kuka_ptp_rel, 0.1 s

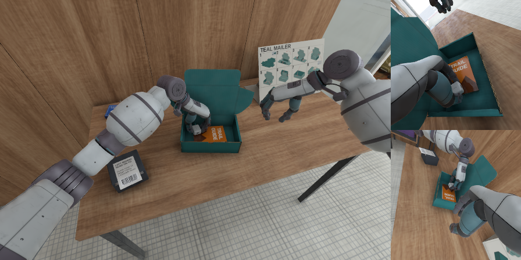R joints 61 47 -26 96 84 -85 -43, 707 -287 974, 1 0 -100, 32 95 1, 31, tips 21 32 153, 29 83 154, 6 84 155. L joints 66 23 -45 87 60 -78 -29, 747 19 848, -2 10 -99, -33 94 10, 31, tips 22 -32 153, 30 -84 155, 5 -83 155. Torso joints 487. Base. Head 2 48. Camera 191 3 1450, 67 3 -74, 4 -100 0

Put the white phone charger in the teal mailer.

L: PTP_REL {A1 -0.06, A2 -0.03, A3 -0.04, A4 -0.17, A5 -0.02, A6 0.14, A7 -0.13}
L: GRIP(16.4)
